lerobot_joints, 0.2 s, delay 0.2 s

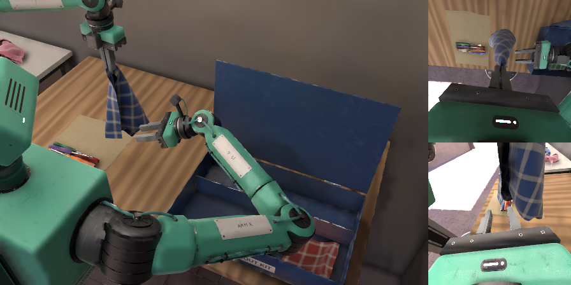R joints 60 41 -63 111 -55 53 -57, 481 5 207, -25 92 -32, 96 27 1, 35. L joints 130 30 -101 100 125 -93 63, 505 97 405, 1 -1 -100, -8 -100 1, 3. Torso joints 591. Base. Camera -251 -576 1041, 65 31 -69, 43 -90 1
{"right_j1.pos": 59.9, "right_j2.pos": 40.7, "right_j3.pos": -63.3, "right_j4.pos": 110.9, "right_j5.pos": -55.2, "right_j6.pos": 52.5, "right_j7.pos": -56.7, "right_grip.pos": 32, "left_j1.pos": 130.5, "left_j2.pos": 30.1, "left_j3.pos": -101.2, "left_j4.pos": 99.9, "left_j5.pos": 125.3, "left_j6.pos": -93.5, "left_j7.pos": 63.1, "left_grip.pos": 3, "t1.pos": 591.3, "forward.pos": 0.0, "left.pos": 0.0, "turn_left.pos": 0.0}

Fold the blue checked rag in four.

{"right_j1.pos": 61.0, "right_j2.pos": 35.7, "right_j3.pos": -67.2, "right_j4.pos": 111.0, "right_j5.pos": -60.0, "right_j6.pos": 47.7, "right_j7.pos": -53.0, "right_grip.pos": 32, "left_j1.pos": 130.5, "left_j2.pos": 30.1, "left_j3.pos": -101.2, "left_j4.pos": 99.9, "left_j5.pos": 125.3, "left_j6.pos": -93.5, "left_j7.pos": 63.1, "left_grip.pos": 5, "t1.pos": 591.4, "forward.pos": 0.0, "left.pos": -0.1, "turn_left.pos": 0.0}
